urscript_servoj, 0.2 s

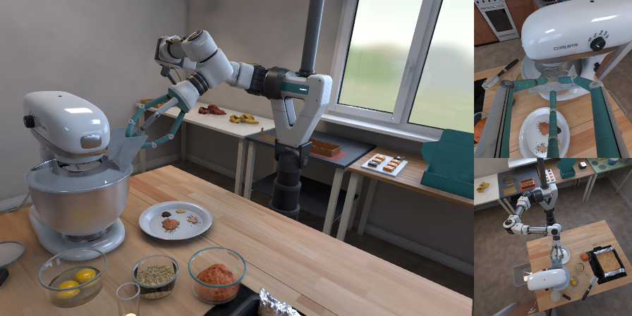R joints 106 29 -91 99 -128 89 27, 703 -91 257, 75 -22 -62, -55 -72 -42, 27, tips 0 -20 200, 17 10 199, -17 10 199. Torso joints 396. Base. Camera 1115 559 493, -74 -57 -34, -63 77 8
servoj([1.8488, 0.5131, -1.5941, 1.7249, -2.2341, 1.5570, 0.4673])
rq_move(216)
set_thumb([0.000, -0.020, 0.200])
set_index([0.017, 0.010, 0.199])
set_middle([-0.017, 0.010, 0.199])
set_torso([0.396])
set_base([0.000, 0.000, 0.0000])

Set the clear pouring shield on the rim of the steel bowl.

servoj([1.8860, 0.5156, -1.5685, 1.7615, -2.1935, 1.6074, 0.4719])
rq_move(212)
set_thumb([0.000, -0.023, 0.200])
set_index([0.019, 0.011, 0.199])
set_middle([-0.019, 0.011, 0.199])
set_base([0.000, 0.000, 0.0001])
